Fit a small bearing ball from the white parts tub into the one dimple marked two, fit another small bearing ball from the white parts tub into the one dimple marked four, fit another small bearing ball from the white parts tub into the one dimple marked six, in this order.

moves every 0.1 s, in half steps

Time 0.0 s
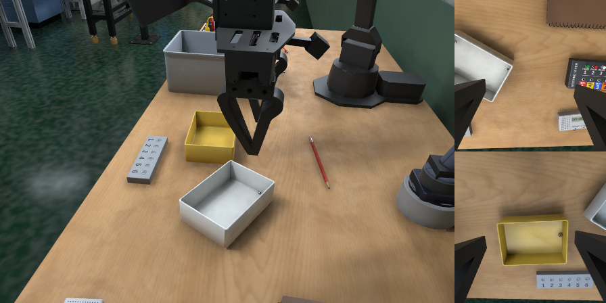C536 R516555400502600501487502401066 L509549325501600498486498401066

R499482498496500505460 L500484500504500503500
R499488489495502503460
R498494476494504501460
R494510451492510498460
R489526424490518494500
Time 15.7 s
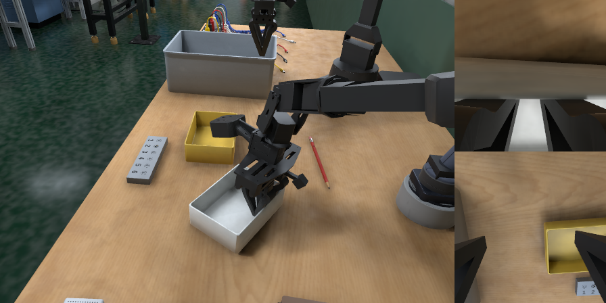C536 R521560424502600497484497401066 L516605350484599496447488416014

L512502496499500498500
hold
hold
L500478504500502491500
L490452510501502481500
L477426512496504463500
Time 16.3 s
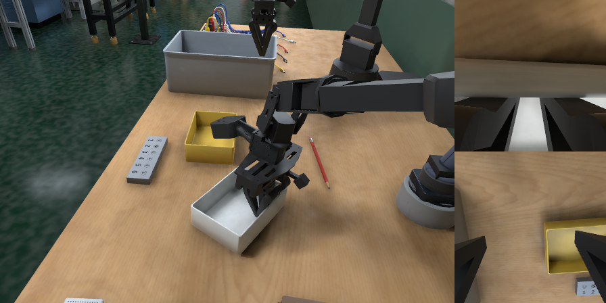C536 R521560424502600497484497401066 L517604350489599494445489417014

L462408509494502451500
L455412497491502448500
L457424487492500455500
L467440488496500471500
L478456493
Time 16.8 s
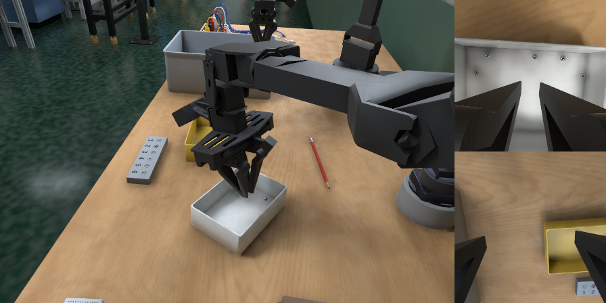C536 R521560424502600497484497401066 L510592348519597486442500418014

L489468501504502495500
L494476506
hold
hold
L503484505508508502500
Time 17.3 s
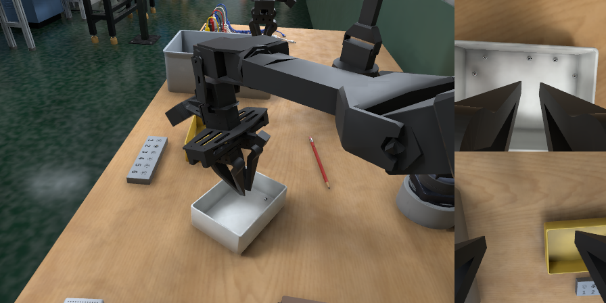C536 R521560424502600497484497401066 L510590347522597485442501419014

L511492503511518503500
L519518497509532500500
L524538494510542497500
L522540495507540496500
L518534495508530498500
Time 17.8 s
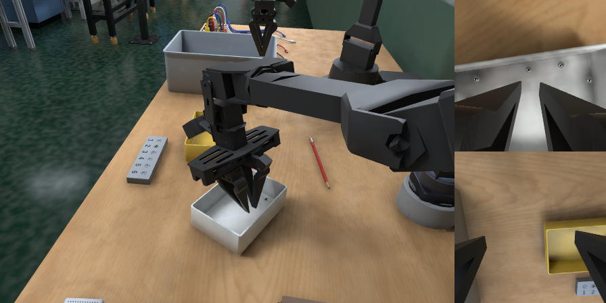C536 R521560424502600497484497401066 L513598346521596484426505433014

L512522496
L508516498
hold
hold
hold
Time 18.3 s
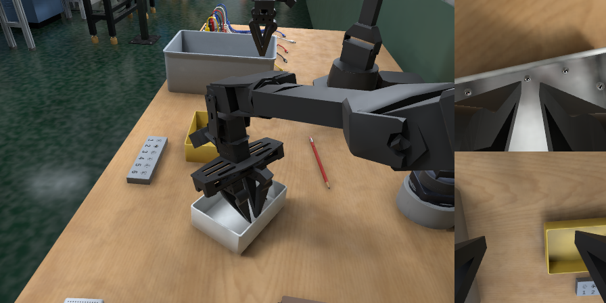C536 R521560424502600497484497401066 L514603344521597484423506436014

hold
L506496503503500501500
L511504503
L511508503
L512506505
hold
